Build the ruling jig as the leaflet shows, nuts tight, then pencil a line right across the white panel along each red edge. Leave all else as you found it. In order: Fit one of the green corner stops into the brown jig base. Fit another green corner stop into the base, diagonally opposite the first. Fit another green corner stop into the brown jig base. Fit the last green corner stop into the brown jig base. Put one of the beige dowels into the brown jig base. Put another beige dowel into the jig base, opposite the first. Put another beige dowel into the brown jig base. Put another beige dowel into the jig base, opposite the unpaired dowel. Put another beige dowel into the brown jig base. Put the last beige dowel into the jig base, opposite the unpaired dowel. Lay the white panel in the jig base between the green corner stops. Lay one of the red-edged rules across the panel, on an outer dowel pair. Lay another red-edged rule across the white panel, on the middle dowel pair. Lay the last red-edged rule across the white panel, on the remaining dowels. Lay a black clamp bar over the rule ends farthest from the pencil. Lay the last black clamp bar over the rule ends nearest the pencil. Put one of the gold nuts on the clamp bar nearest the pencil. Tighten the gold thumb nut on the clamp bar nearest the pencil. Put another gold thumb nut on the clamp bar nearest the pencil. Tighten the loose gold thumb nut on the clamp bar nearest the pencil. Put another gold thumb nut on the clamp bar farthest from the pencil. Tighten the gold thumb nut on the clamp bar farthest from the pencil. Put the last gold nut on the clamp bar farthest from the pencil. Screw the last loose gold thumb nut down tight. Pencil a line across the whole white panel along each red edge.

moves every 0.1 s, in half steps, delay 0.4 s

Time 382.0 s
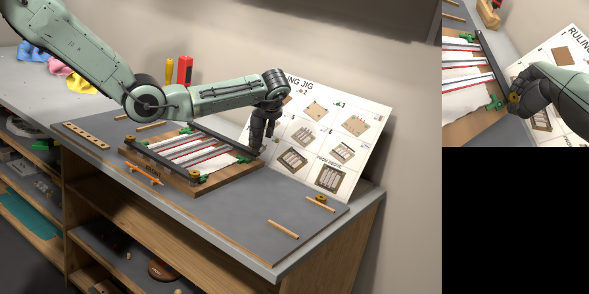C525 R543641566500600499510501600030t519532648i531581650m508581650r487548580e464592509

R500500500500518500500t500504500i500495500m500495500
R498500500500532500500t500502499i499500500m500499499
R498500500500546502500t501507498i499498499m500498498r500500498
R498500500500558500500t502511497i499496498m500495497r500500496
R500500502498566500500t502511497i499495498
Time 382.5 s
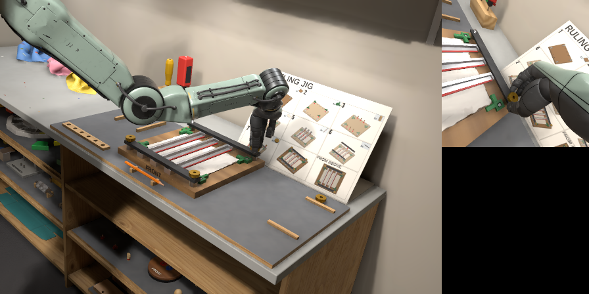C525 R543641566500600499517501599025t519534649i531577650m508578650r487548580e462594509

R500500502498568500500m500494498r500500496
R500500502499568498500i499495499r500500497
R500498502500568498500r500500497
R500498502500568500500r500501497
R500500502498568500500
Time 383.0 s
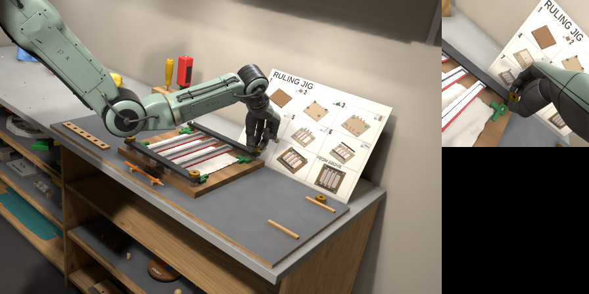C525 R543641566498600499563502578022t519536648i530577649m508577649r487548576e452603509

R500500502498568500500r500501497
R500498502498568500500
R500498502498570500500r500501497
R500500502498572500500
R500498502498574500500
